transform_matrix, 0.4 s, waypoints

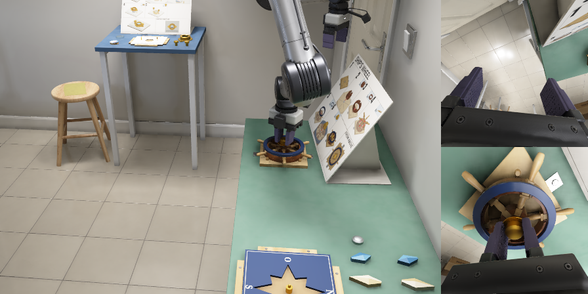R 134 -119 64, 0 0 -100, 85 -53 0, 26. L 320 240 279, 0 -1 -100, -56 -83 1, 94. Base. Camera 28 -1455 770, -6 87 -49, 100 7 0
right matrix: 0.527 0.850 0.002 0.134 0.850 -0.527 0.004 -0.119 0.005 -0.001 -1.000 0.064; gripper: 0.026
left matrix: 0.828 -0.561 -0.002 0.320 -0.561 -0.828 -0.007 0.240 0.002 0.007 -1.000 0.279; gripper: 0.094
base: 0.000 0.000 0.000

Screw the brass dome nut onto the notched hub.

right matrix: 0.528 0.849 -0.002 0.135 0.849 -0.528 -0.001 -0.119 -0.002 -0.002 -1.000 0.054; gripper: 0.000
